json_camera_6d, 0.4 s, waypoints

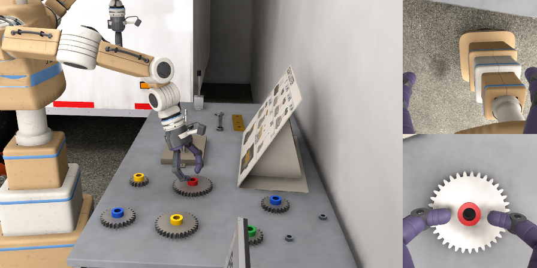R -21 119 1161, 33 93 18, -45 32 -83, 39, tips 0 -29 130, 0 27 130. L -310 -297 1615, -1 93 36, 12 36 -93, 126, tips 0 75 146, 0 -74 147. Base. Camera 562, 1 -93 -36
{"right": {"position": [-0.021, 0.119, 1.161], "rotation": [0.827, -0.195, -0.527, -0.454, 0.322, -0.831], "gripper": 0.039, "thumb": [0.000, -0.029, 0.130], "index": [0.000, 0.027, 0.130]}, "left": {"position": [-0.310, -0.297, 1.615], "rotation": [0.993, -0.036, 0.115, 0.121, 0.360, -0.925], "gripper": 0.126, "thumb": [0.000, 0.075, 0.146], "index": [0.000, -0.074, 0.147]}, "base": [0.000, 0.000, 0.000]}

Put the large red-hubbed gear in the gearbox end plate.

{"right": {"position": [-0.022, 0.139, 1.169], "rotation": [0.827, -0.195, -0.527, -0.454, 0.322, -0.831], "gripper": 0.041, "thumb": [0.000, -0.029, 0.130], "index": [0.000, 0.028, 0.131]}, "left": {"position": [-0.310, -0.297, 1.615], "rotation": [0.993, -0.036, 0.115, 0.121, 0.359, -0.926], "gripper": 0.126, "thumb": [0.000, 0.075, 0.146], "index": [0.000, -0.074, 0.147]}, "base": [0.000, 0.000, 0.000]}
